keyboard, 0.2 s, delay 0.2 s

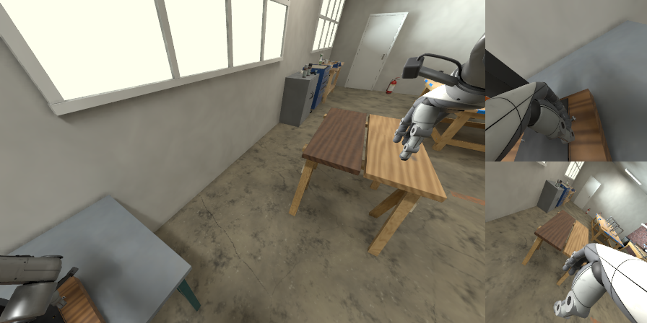R 369 196 317, 0 100 0, 59 0 80, 62, tips 12 12 134, 25 90 135, 6 90 135, -11 91 131. L -654 750 150, 0 100 0, 97 0 -22, 0, tips 19 -44 122, 19 -58 124, 7 -49 68, -11 -46 60. Base. Head -2 37. Camera 1489, 0 61 79, 100 0 0

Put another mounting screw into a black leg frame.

R> a13 f10 w6 k1 j2 L> d4 r6 w6
